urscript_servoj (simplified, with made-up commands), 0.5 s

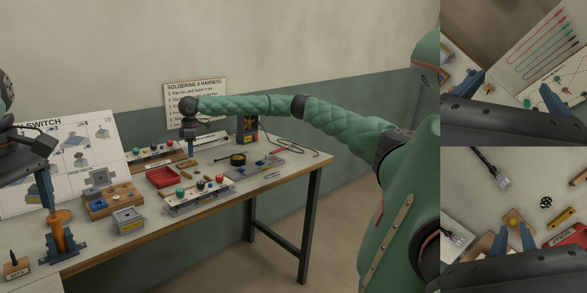R joints 93 62 -90 94 91 -92 6, 808 -477 57, 0 1 -100, -42 91 0, 25. L joints 118 53 -101 101 108 -98 48, 753 312 262, 0 0 -100, 0 100 0, 110. Torso joints 505. Base. Camera 324 563 535, 30 -88 -37, -95 -31 -1
right: servoj([1.6192, 1.0900, -1.5643, 1.6353, 1.5956, -1.6069, 0.1108])
right: rq_move(197)
left: servoj([2.0616, 0.9277, -1.7639, 1.7674, 1.8894, -1.7093, 0.8340])
left: rq_move(0)
set_torso([0.505])
set_base([0.000, 0.000, 0.0000])

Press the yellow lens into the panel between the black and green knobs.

right: servoj([1.5836, 1.0926, -1.5676, 1.6372, 1.5772, -1.5734, 0.1128])
set_base([0.000, 0.000, 0.0001])
